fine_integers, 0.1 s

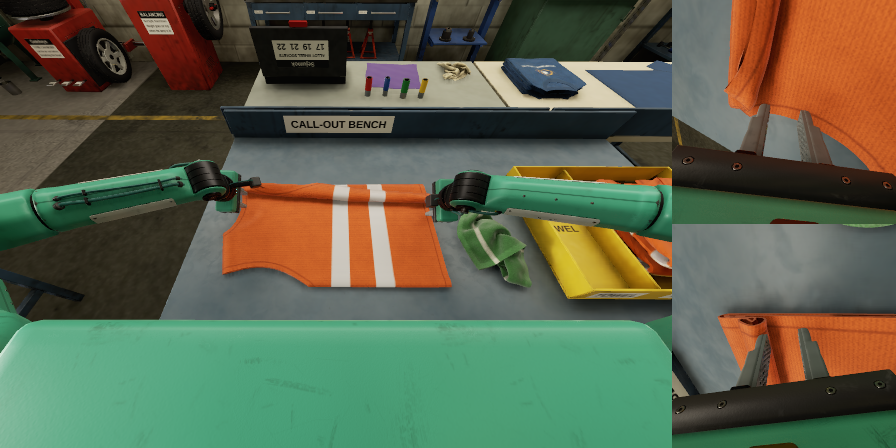R 559 -292 845, 48 1 -88, -88 1 -48, 30. L 591 300 843, 47 1 -88, -88 1 -47, 30. Base. Head 0 56. Camera 126 0 1397, 56 0 -83, 0 -100 0
55892,-29208,84477,-19298,19500,-4835,3034,59096,29980,84340,-19317,19480,-4751,3005,0,0,0,10,9777

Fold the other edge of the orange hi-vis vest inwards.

55027,-29211,84705,-19515,19721,-4518,3034,58231,29979,84564,-19532,19701,-4434,3005,2,1,-3,1,9772
